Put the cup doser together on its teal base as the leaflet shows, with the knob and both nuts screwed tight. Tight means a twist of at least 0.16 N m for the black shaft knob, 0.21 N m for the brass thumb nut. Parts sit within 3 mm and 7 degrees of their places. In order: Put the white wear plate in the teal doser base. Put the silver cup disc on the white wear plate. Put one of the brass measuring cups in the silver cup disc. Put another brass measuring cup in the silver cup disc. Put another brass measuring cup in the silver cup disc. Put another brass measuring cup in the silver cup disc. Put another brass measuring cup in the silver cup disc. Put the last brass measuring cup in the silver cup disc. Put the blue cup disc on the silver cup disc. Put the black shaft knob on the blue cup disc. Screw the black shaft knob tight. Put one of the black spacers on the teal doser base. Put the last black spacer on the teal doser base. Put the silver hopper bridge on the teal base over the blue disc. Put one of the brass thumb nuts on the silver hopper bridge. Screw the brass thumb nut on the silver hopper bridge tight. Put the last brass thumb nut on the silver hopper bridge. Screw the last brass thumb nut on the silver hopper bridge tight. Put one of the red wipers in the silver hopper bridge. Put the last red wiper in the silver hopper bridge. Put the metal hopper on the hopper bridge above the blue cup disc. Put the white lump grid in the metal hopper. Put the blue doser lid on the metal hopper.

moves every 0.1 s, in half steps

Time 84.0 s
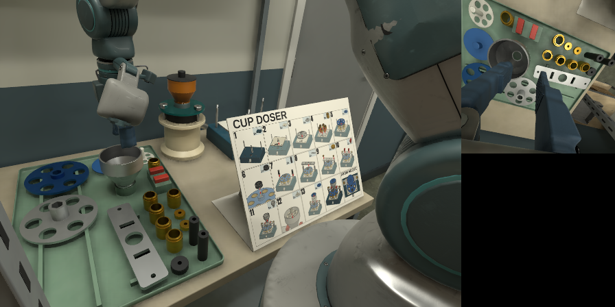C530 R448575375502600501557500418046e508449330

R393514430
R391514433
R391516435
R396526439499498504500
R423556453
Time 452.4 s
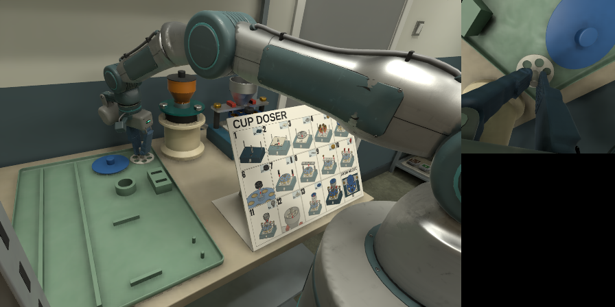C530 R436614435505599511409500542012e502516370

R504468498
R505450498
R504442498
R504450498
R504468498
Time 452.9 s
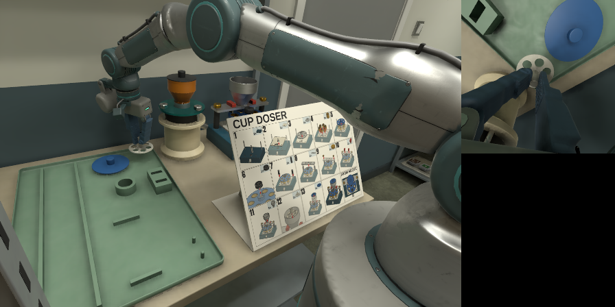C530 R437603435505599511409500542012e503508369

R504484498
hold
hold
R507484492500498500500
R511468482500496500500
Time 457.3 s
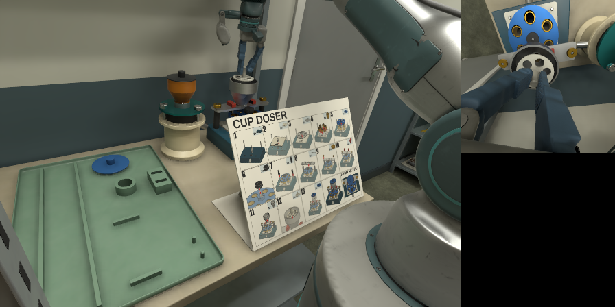C530 R517555488497599511401498487012e550482391

hold
R501510496
R502524496
R502542496
R502548496500500498500
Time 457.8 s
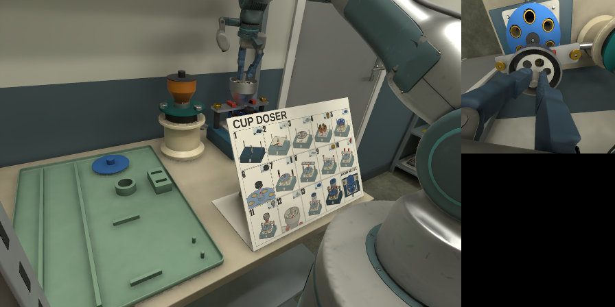C530 R517562488497599511401498487012e550483391

R500546496
R501536496
R501526496
R501514496
R501504496
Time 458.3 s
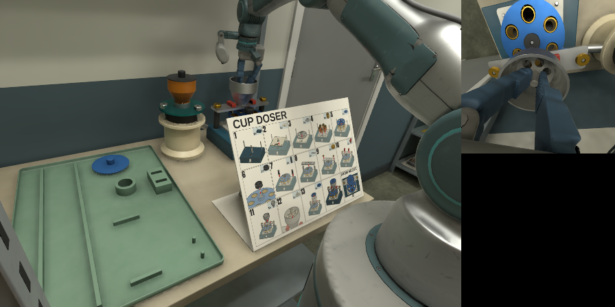C530 R517570488497599511401499487012e549486392

hold
hold
R501498496500500500514
R501498496500500500508
hold
hold
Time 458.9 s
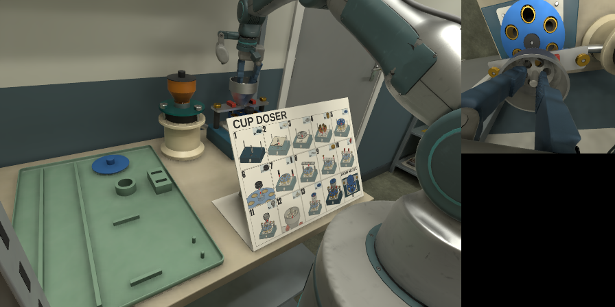C530 R517570488497599511401499487020e549486392

hold
hold
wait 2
R499480496
R499460496
R499434496
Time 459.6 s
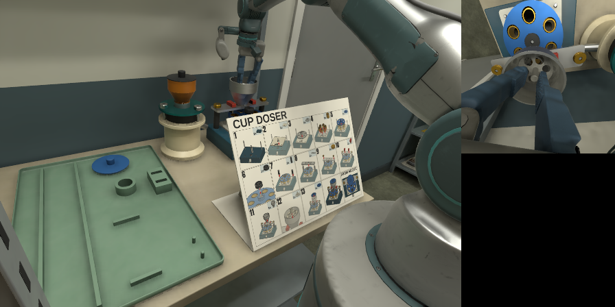C530 R517565488497599511401499487020e549485392

R497420492500498500513
R491430463
R481454429500498502500
R474482398500498502500
R470504381498496502500
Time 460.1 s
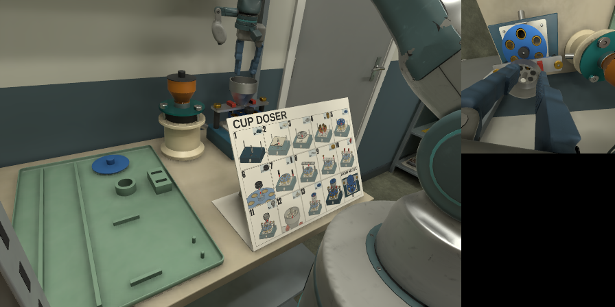C530 R513554472496599511401498485033e550468381

R465516376
R460518379498496502500
R450518381
R439520387498496502500
R428522395498496502500
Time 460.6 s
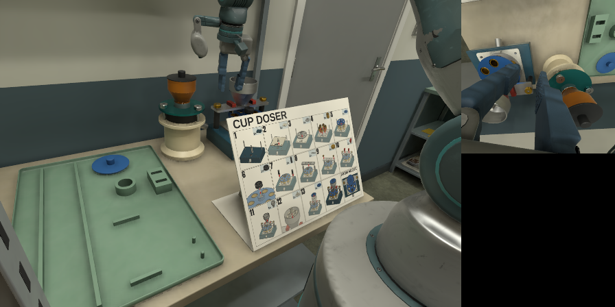C530 R498560439494599510402496482033e545451361

R420522403498496502500
R408522412
R401522422497496504500
R395524433
R391522444499496504500
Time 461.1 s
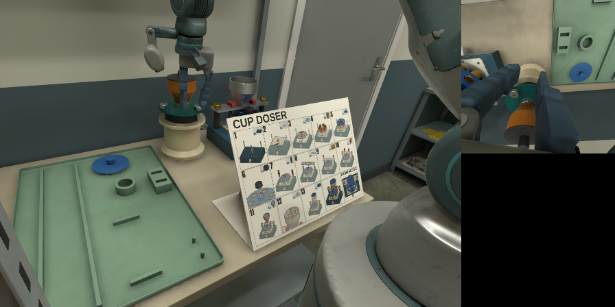C530 R474566421493599509402495480033e535452355

R385522454
R380520467499496504500
R377520482497496503500
R376518495497496503500
R375518506499496504500
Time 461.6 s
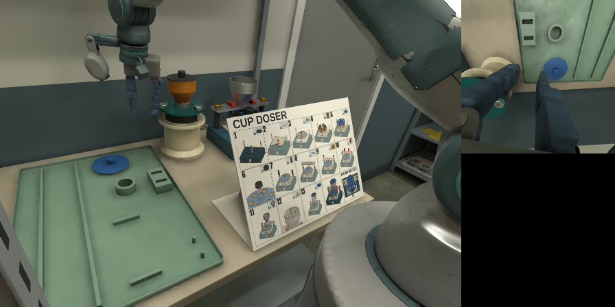C530 R438572416491599507403494476033e513472357

R376520510501496504500
R386538511501496504500
R404560511501496504500
R440588509499496506500
R476602506
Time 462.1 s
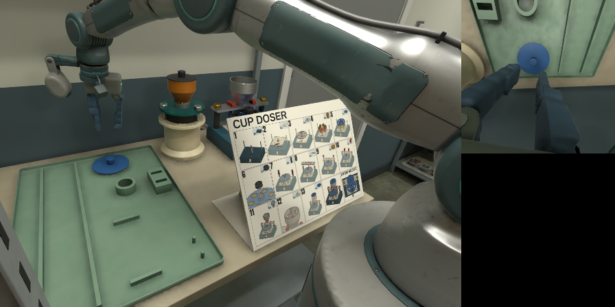C530 R416591418490599506404492473033e499501361

R497596503501498504500
R501576502
R501552502
R501530502
R503512503
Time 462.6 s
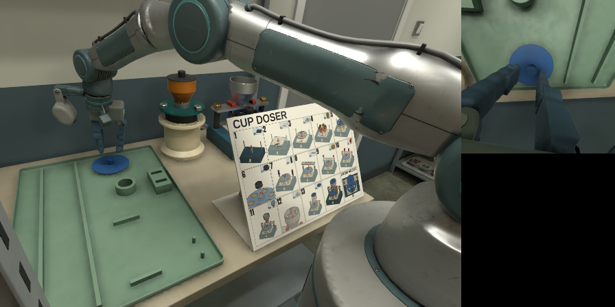C530 R416604418489599507404491472033e497508362

R504500501
hold
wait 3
R506496500
R508496502
hold
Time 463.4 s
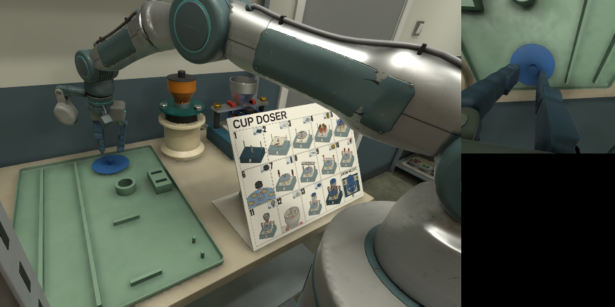C530 R416604419488599507404491473033e497508362

R504496499
hold
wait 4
R502510499
R501524498499498502500
R498538499
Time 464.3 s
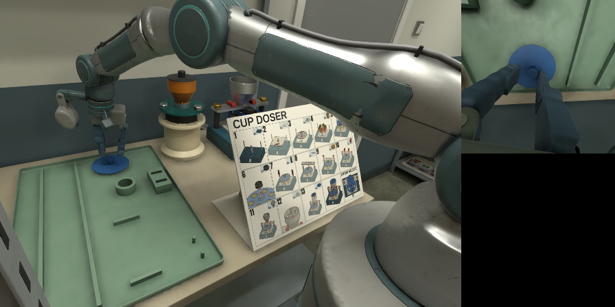C530 R416608419488599507405490472033e497510363

R498542501
R499536502
R500522500
R502508501
hold
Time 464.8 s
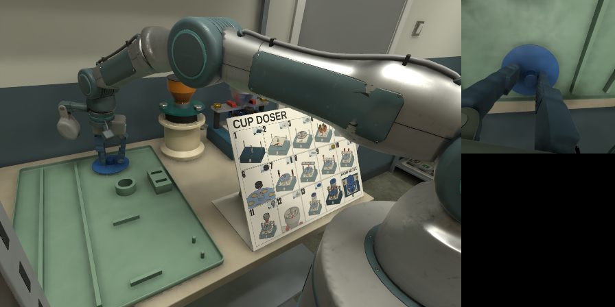C530 R415615420488599507405490472033e496518363

hold
R505496497500500500467
hold
hold
hold
hold
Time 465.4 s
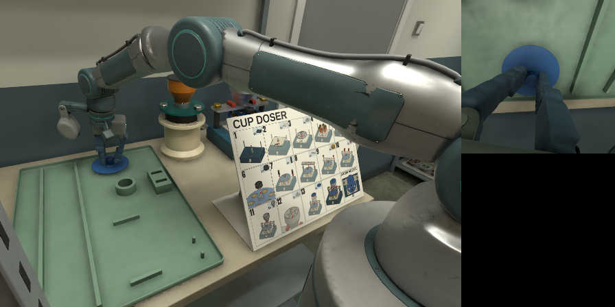C530 R415615419488599507405490472022e496518363

hold
R504496499
R504484499
R502468499
R502448499
R505440497
R505450497
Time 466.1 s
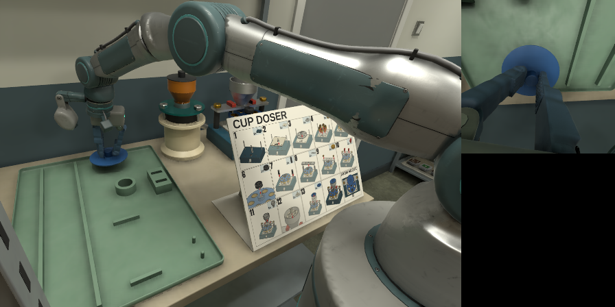C530 R415607420487599507405490472022e497512363

R505468497
R502484499
hold
R504496499
hold
R504494499
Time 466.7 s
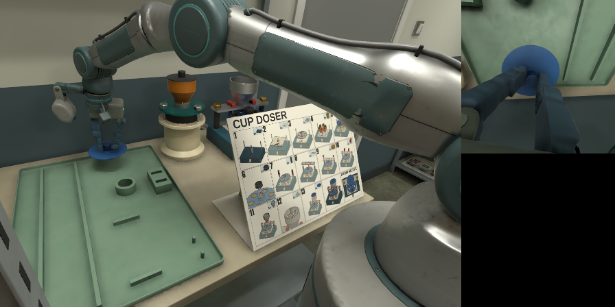C530 R415603419488599507405490472022e497510362

R504480499
R504458499500502500500
R505422497500504500500
R505394497500504500500
R502374499500504500500
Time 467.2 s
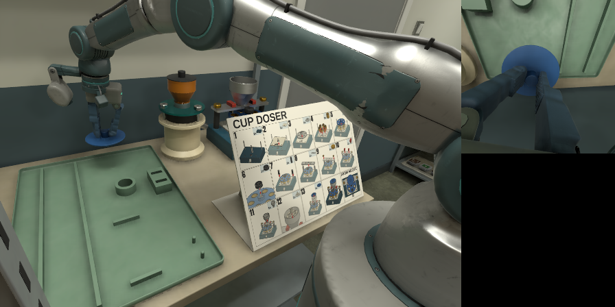C530 R415589419488599507404490474022e499502361

R504370499500506500500
R504366499500506500500
R511366497498506500500
R530374495498506500500
R553386493500506500500
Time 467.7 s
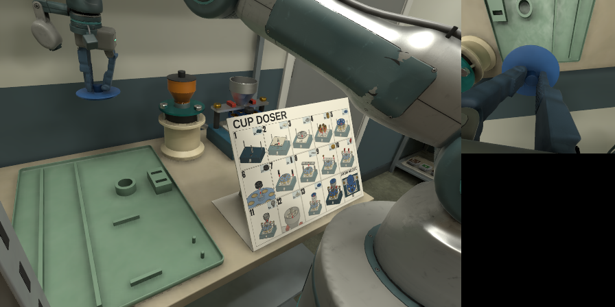C530 R417555419488599507403490479022e502490359

R580412490500506500500
R600440487498506500500
R616468489498506500500
R625484491498506500500
R632494497498506498500
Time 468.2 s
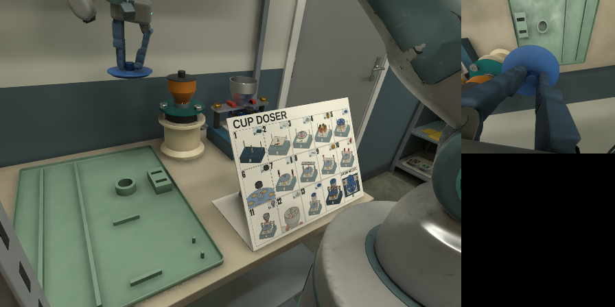C530 R443541417487599508402489484022e523459352

R632496508500506498500
R630498522500506498500
R627498534498506498500
R621498550498506498500
R616498563500506498500
